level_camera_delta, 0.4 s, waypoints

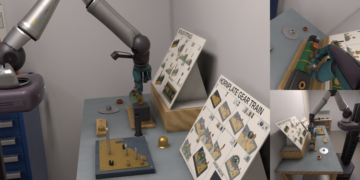R -8 441 1547, 1 100 0, -1 1 100, 21, tips 15 29 124, 23 65 125, 7 65 125, -10 40 66, -22 39 59. Base. Camera 584, -2 27 96, 100 6 0

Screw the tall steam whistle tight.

R501501499500385501499i500500500m500500500r500500499l500500500 B500500500
